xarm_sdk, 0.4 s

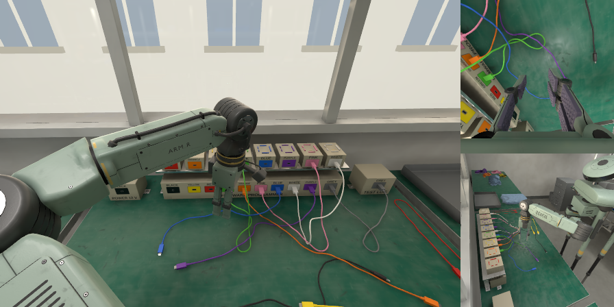R 629 133 154, 1 9 -100, -100 8 0, 40. Base. Camera 242 22 568, 82 21 -54, 25 -97 0
arm.set_servo_cartesian([628.5, 132.9, 153.6, -179.9, 5.4, -94.6])
arm.set_gripper_position(285)
base.move(0.0, 0.0, 0.0)

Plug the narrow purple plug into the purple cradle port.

arm.set_servo_cartesian([561.2, 186.4, 98.7, -180.4, 4.3, -69.5])
base.move(0.1, 0.0, 0.0)
